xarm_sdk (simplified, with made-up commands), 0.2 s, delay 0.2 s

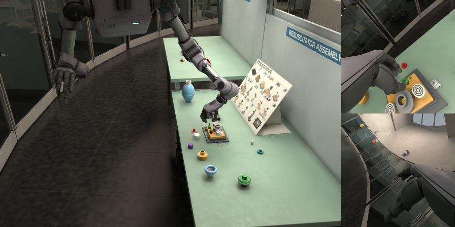R 450 -343 472, 69 -31 -65, 71 12 69, 96, tips 15 -12 123, 26 105 124, 5 106 125, -16 106 122, -40 102 103. L 231 410 87, -1 1 -100, 43 90 1, 28, tips 16 -25 124, 22 -69 126, 5 -68 125, -11 -40 66, -27 -37 59. Base. Camera 1560 -398 916, -82 35 -45, 40 92 -2
right.set_servo_cartesian([450.0, -343.2, 471.9, 133.4, 17.6, 82.0])
right.set_gripper_position(850)
right.move_thumb(15.0, -12.1, 123.1)
right.move_index(25.9, 105.4, 124.4)
right.move_middle(5.0, 106.3, 125.3)
right.move_ring(-16.1, 106.2, 121.7)
right.move_little(-39.7, 102.0, 103.2)
left.set_servo_cartesian([231.0, 409.6, 86.6, 179.7, -0.6, 154.8])
left.set_gripper_position(251)
left.move_thumb(15.5, -25.4, 124.5)
left.move_index(22.5, -69.4, 125.7)
left.move_middle(5.0, -68.2, 125.4)
left.move_ring(-11.3, -39.9, 65.6)
left.move_little(-27.0, -37.3, 59.0)
base.move(0.0, 0.0, 0.0)

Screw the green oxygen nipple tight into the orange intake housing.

right.set_servo_cartesian([449.9, -343.4, 472.0, 133.4, 17.7, 81.9])
left.set_servo_cartesian([231.9, 408.6, 86.2, 179.9, 0.0, 200.9])
left.set_gripper_position(187)
left.move_thumb(14.5, -27.1, 124.3)
left.move_index(22.2, -66.6, 124.5)
left.move_middle(5.0, -65.8, 125.2)
left.move_ring(-11.3, -39.9, 66.6)
left.move_little(-27.0, -37.3, 60.0)
base.move(0.0, -0.1, 0.0)
